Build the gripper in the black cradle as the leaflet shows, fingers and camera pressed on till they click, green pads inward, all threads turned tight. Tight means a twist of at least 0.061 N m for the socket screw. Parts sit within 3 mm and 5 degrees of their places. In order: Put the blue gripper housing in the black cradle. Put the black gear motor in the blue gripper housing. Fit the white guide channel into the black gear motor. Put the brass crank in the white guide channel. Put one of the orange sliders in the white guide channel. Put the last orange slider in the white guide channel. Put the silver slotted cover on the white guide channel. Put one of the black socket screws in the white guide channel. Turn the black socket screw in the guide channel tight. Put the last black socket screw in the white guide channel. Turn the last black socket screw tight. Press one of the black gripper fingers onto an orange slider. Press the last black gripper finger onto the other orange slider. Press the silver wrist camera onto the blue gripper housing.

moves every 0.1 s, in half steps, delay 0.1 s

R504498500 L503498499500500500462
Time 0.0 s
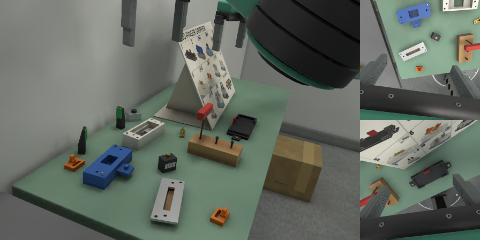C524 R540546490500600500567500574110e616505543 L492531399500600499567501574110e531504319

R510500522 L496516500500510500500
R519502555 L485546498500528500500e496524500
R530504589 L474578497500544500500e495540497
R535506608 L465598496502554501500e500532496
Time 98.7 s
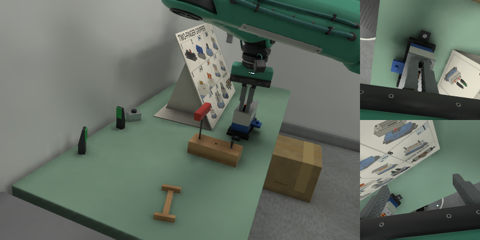C524 R559550552500600500567500574110e650510568 L558585467501600500405501533007e507503393

hold
L501496498500500500500
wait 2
L501498498500450500510e500496500
L501498498500402500507
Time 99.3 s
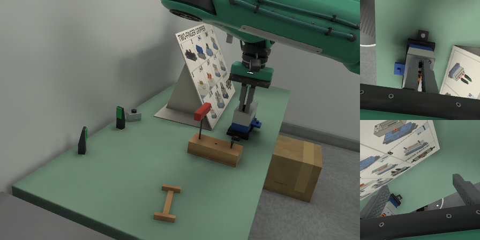C524 R559550552500600500567500574110e650510568 L558585467501600500406501534007e507503393

L503498499500382500500
L503498499500380500500e501496503
L501498498501380503500
L501498498501380503500
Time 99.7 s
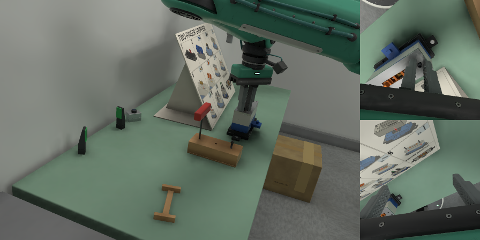C524 R559550552500600500567500574110e650511568 L558585467501600501412501452014e507502393

L503498499500378500500e499500502
L503498499501380498500
L501498498500380500500
L501500498500378500500e501500505
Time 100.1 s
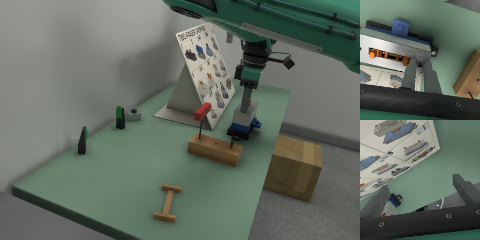C524 R559550552500600500567500574110e650510568 L558585467500600501481501402014e507502393

L501498498500378500500
L503498499500380500500
L503498499500378500500e500502504
L501498498500378500500
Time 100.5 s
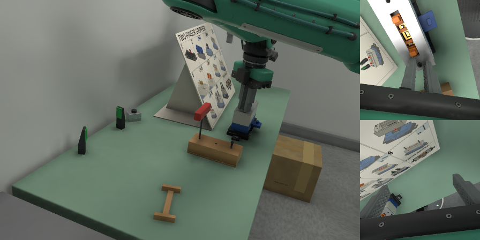C524 R559550552500600500567500574110e650511568 L558585467500600500564500423014e507502393

L501498498500378500500e501498503
L503500499500380500500
L502498501502380501500
L503498499502380501500e501498503
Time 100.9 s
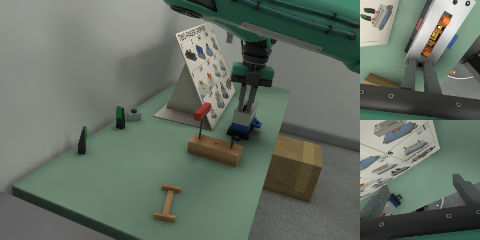C524 R559550552500600500567500574110e650511568 L558585467500600500600500500014e507502394

L501498498500378500500
L501498498500378500500
L503498499500380500500e501500505
L503500499500380500500
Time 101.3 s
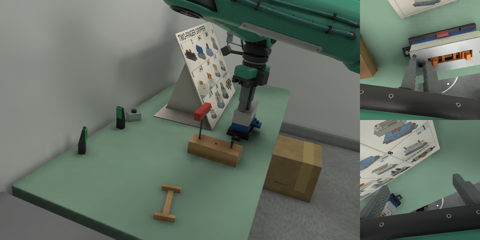C524 R559550552500600500567500574110e650511568 L558585467500600499564501577014e507502394

L503498499502378501500e500498500
L501498498502378501500
L501498498502380501500e500498500
L501500498501386498500
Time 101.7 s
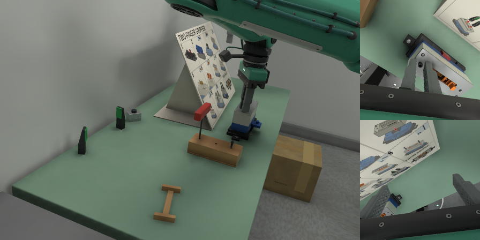C524 R559550552500600500567500574110e650511568 L558585467500600499481501598014e508501394

L503498499500428500500
L503498499500474500500
hold
hold
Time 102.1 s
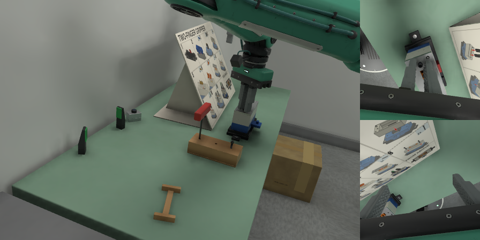C524 R559550552500600500567500574110e650510568 L558585467501600499442501581014e508501394

L501498498500548500486e500498500
L501498498500598500500
L501498498500620500500e501502503
L501498498500622500500
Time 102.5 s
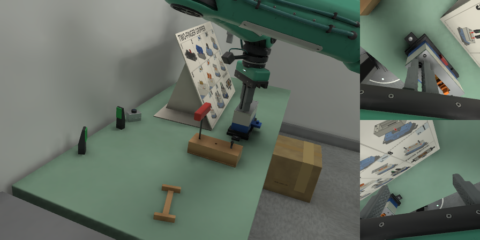C524 R559550552500600500567500574110e650511568 L558585467501600500482501598007e508501394

L501498498500622500500e501498503
L501498498500620500500
L501498498499620502500
L501498498499620502500e500504504
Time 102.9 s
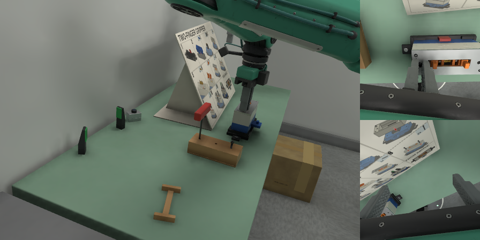C524 R559550552500600500567500574110e650511568 L558585467500600500565500576007e508501394

L501498498499620502500
L501498498499622502500e501500505
L501498498500622500500
L501498498500622500500e502500504
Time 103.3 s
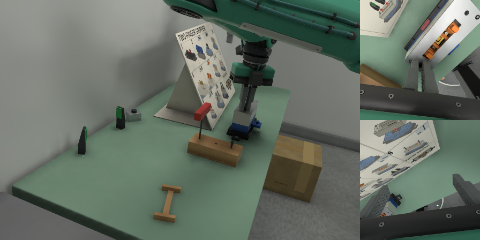C524 R559550552500600500567500574110e650510568 L558585467500600500600500499007e507502394

L501498498499620502500
L501498498499622502500e501500505
L501498498499622502500
L501498498500620500500e500500500
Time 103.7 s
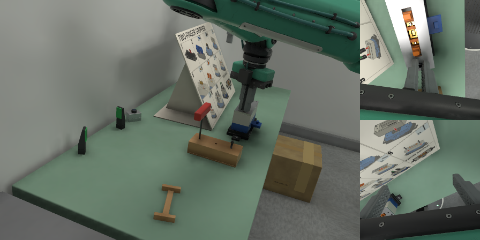C524 R559550552500600500567500574110e650510568 L558585467500600500563500422007e507502394

L501498498500620500500
L501498498499622502500
L501498498499622502500e498504499
L501498498500620500500e502498501
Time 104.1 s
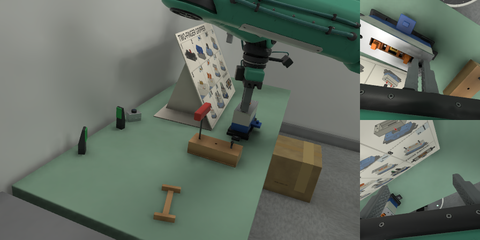C524 R559550552500600500567500574110e650510568 L558585467500600501480501402007e507503393

L501498498500620500500
L501498498500622500500e500500500
L501498498500624500500
L501498498499622502500
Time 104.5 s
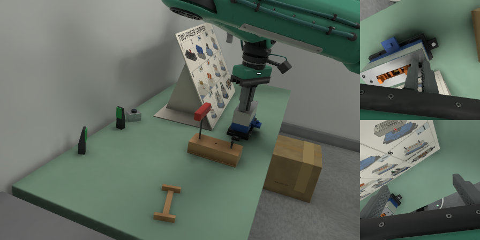C524 R559550552500600500567500574110e650511568 L558585467501600501412501453007e507502393

L503498499499622502500e500502504
L503498499500612500500
L503498499500574500500
hold
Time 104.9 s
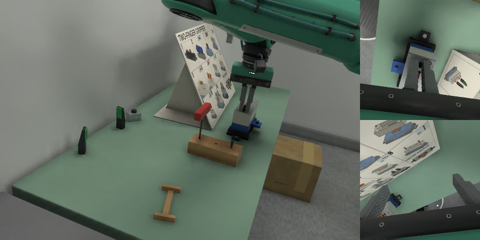C524 R559550552500600500567500574110e650511568 L558585467501600500406500533007e507503393

L501498498500504500500
hold
hold
L503498499500452500510e501496505
L503498499500402500507
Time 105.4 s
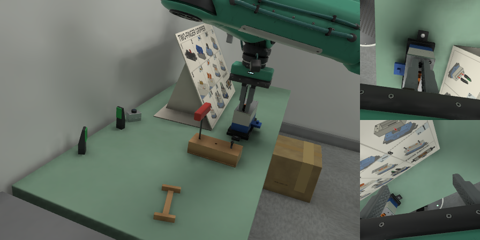C524 R559550552500600500567500574110e650511568 L558585467501600500407500537007e507503393

L503498499500380500500e501496503
L501498498500380500500
L500498500500380500500
L501498498500380500500e501498503
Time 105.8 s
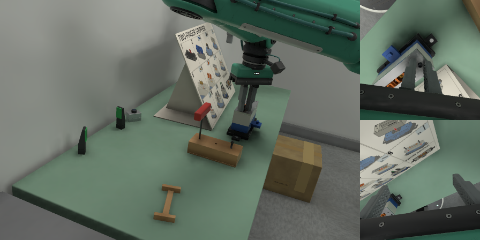C524 R559550552500600500567500574110e650511568 L558585467501600500408501462014e507502393

L501498498502380501500
L503498499502378501500
L501500498500378500500e501500505
L501498498500378500500
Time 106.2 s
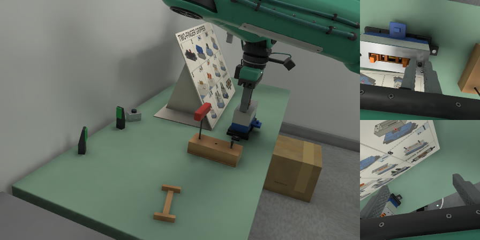C524 R559550552500600500567500574110e650511568 L558585467500600501471501404014e507502393

L501498498500378500500
L503498499500380500500e500502504
L501498498500380500500
L503498499500378500500e501496505
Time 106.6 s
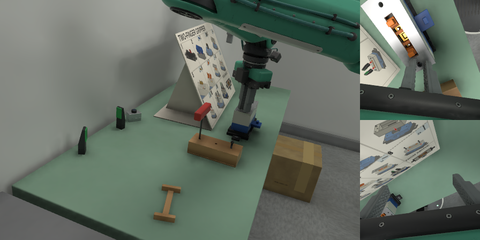C524 R559550552500600500567500574110e650511568 L558585467500600500555500416014e507502393

L503500499500378500500
L502498501500378500500
L501498498502378501500e501500503
L501498498502380501500
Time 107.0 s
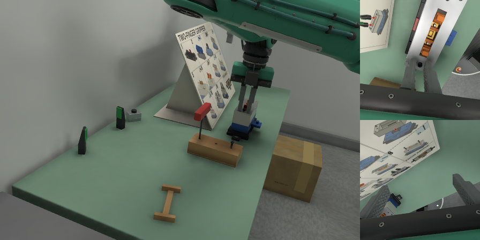C524 R559550552500600500567500574110e650511568 L558585467500600499599500489014e508502394

L503498499500380500500
L503500499500378500500e500504504
L501500498500378500500
L501498498502378501500e499496497
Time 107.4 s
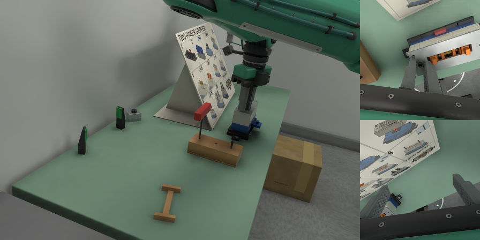C524 R559550552500600500567500574110e650510568 L558585467500600499572501569014e508502394

L503498499502378501500
L503498499502380501500e500496500
L503498499501378498500
L500498500500386500500
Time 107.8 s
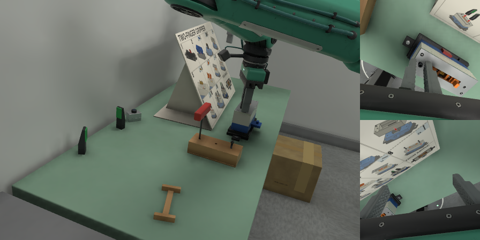C524 R559550552500600500567500574110e650510568 L558585467500600499492501600014e508501394

L501498498500426500500
L503498499502474501500
hold
L501498498500500500500
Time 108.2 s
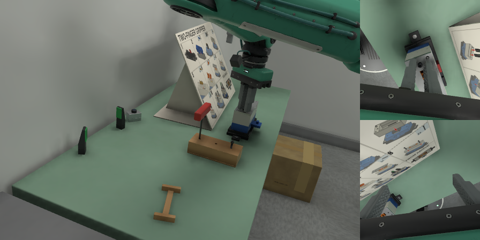C524 R559550552500600500567500574110e650510568 L558585467501600500442501581014e507502394

hold
hold
L503500499500548500486e501496505
L503500499500598500500
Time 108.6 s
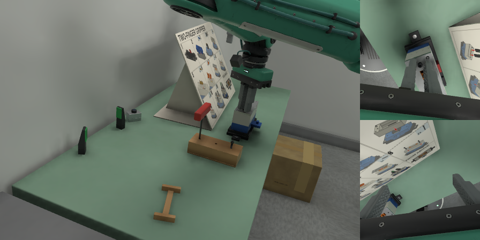C524 R559550552500600500567500574110e650510568 L558585467501600500442501581014e507502393

L503498499500620500500e501500505
L501498498500620500500
L501498498500620500500
L501498498499622502500e500502504
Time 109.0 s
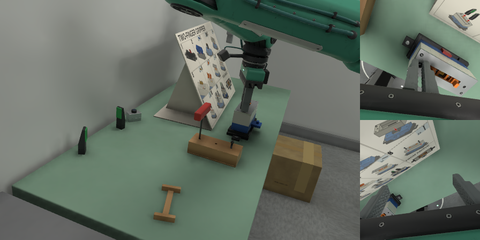C524 R559550552500600500567500574110e650511568 L558585467500600500515500599007e508501394

L501498498499622502500
L501498498499622502500e501498505
L501498498498622499500
L501498498497620501500e499498502
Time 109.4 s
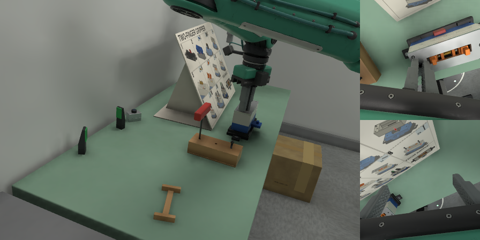C524 R559550552500600500567500574110e650510568 L558585467500600500586500551007e507502394

L501498498499620502500
L501498498499622502500e499502502
L499498497500622500500
L499498497500622500500e502498501
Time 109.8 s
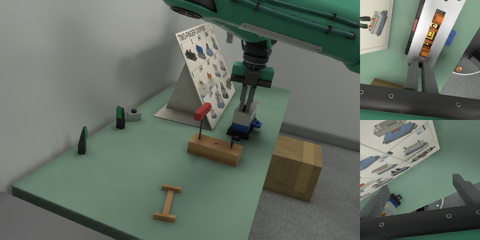C524 R559550552500600500567500574110e650510568 L558585467500600500594500466007e507502394

L501498498499622502500
L501498498499620502500
L501498498500620500500e500502500
L501498498500622500500
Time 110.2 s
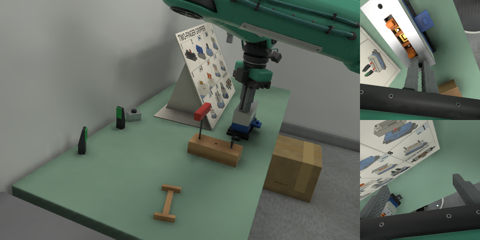C524 R559550552500600500567500574110e650510568 L558585467500600500534500406007e507502394

L501498498500620500500e500500500
L501498498500622500500
L501498498500620500500e500500500
L501498498500620500500
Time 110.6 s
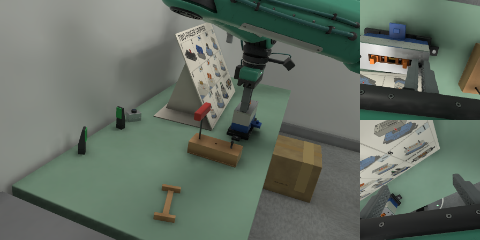C524 R559550552500600500567500574110e650510568 L558585467500600501449501414007e507502393

L501496498499622502500
L501496498500620500500e500500500
L503496499500622500500
L503496499500612500500
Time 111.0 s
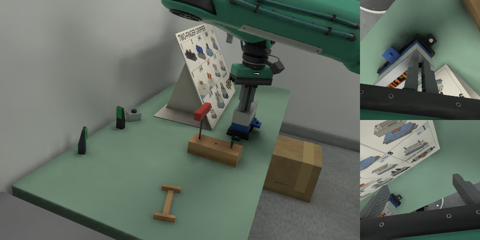C524 R559550552500600500567500574110e650510568 L558585467501600500401501484007e507503393

L503498499500572500500e501500505
L501498498500530500500
hold
hold
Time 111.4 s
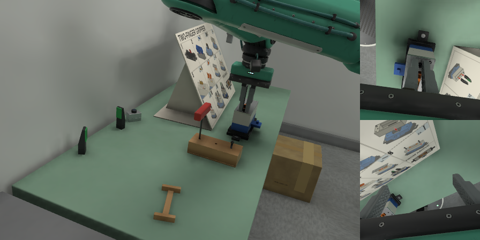C524 R559550552500600500567500574110e650510568 L558585467501600500407501538007e507502393

L503496499500450500510
L503496499502402501507
L500496500502380501500e500500500
L500498500500380500500
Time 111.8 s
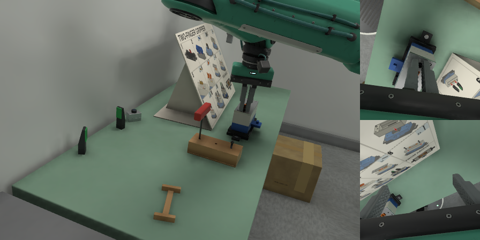C524 R559550552500600500567500574110e650510568 L558585467501600500400501505007e507503393

L503496499500378500500e501496503
L503498499500378500500
L501498498500378500500
L501498498500378500500e501498503
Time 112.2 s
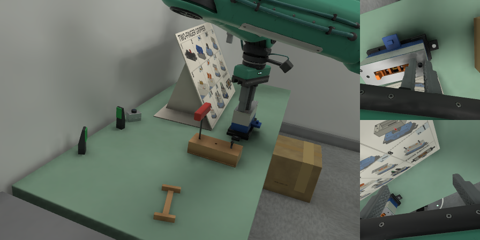C524 R559550552500600500567500574110e650511568 L558585467501600501432501426014e507502393

L501498498502378501500
L503498499501380503500
L501500498500378500500e501500505
L503500499500378500500
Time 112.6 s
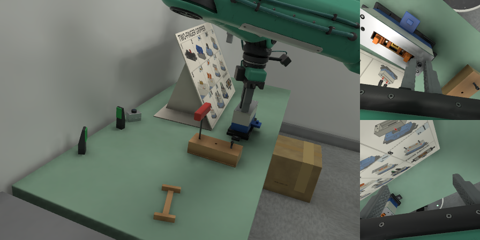C524 R559550552500600500567500574110e650511568 L558584467499600501514501401014e507502393

L501498498500378500500
L503498499500380500500e500500504
L501498498500378500500
L503498499500380500500e499498502
